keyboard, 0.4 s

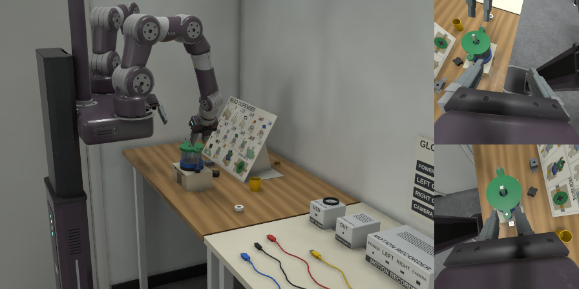R -73 599 1956, -24 81 54, 91 -1 41, 36. L -258 558 2065, 39 65 -66, -86 1 -50, 94. Base. Camera 803, 0 30 95, 100 0 0

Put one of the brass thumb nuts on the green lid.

R> d30 f33 s29 i3 e6 j2 L> r4
